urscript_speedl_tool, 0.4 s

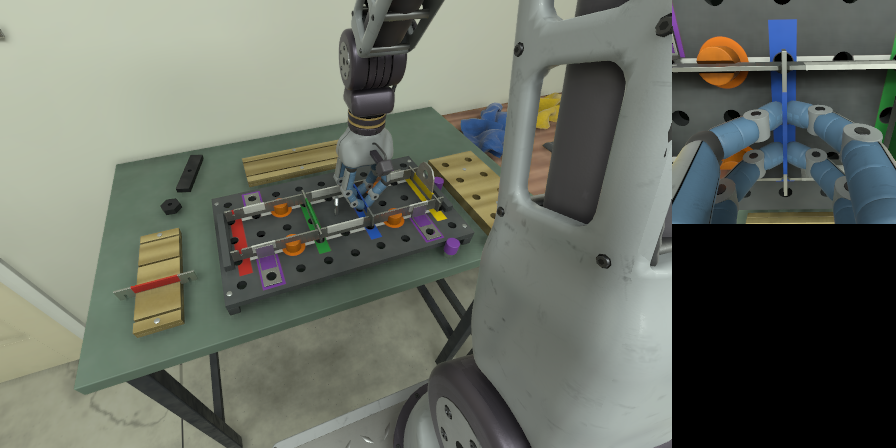R 48 417 460, 0 100 0, -94 0 -34, 0, tips 18 -5 145, 18 7 146, -18 6 146, -18 -6 146. Camera 461, 0 73 68, 100 0 0

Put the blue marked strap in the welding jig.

speedl(in_tool([0.001, 0.000, 0.020, 0.00, 0.00, 0.00]), a=5)
rq_move(255)
set_thumb([0.000, -0.010, 0.011])
set_index([0.000, 0.009, 0.011])
set_middle([0.000, 0.010, 0.013])
set_ring([0.000, -0.011, 0.015])
